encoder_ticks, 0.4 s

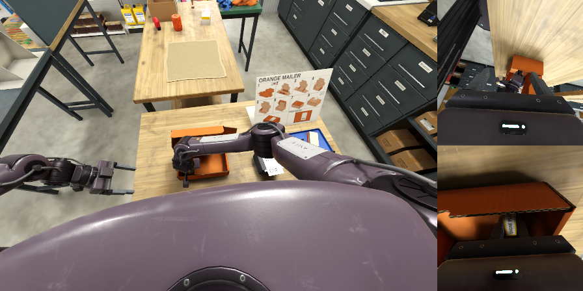R joints 51 -3 -99 68 -60 -48 154, 391 98 21, 28 -1 -96, 3 100 0, 24. L joints 83 92 -118 107 -48 32 21, 311 320 173, -3 -67 -74, 99 9 -12, 90. Torso joints 873. Base. Head -9 63. Camera 117 -6 764, 45 -7 -89, -15 -99 0
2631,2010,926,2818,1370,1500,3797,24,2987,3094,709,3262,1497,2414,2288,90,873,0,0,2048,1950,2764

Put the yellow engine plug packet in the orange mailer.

2632,2015,926,2823,1370,1499,3798,11,2987,3094,710,3263,1497,2413,2288,90,873,0,0,2048,1950,2764
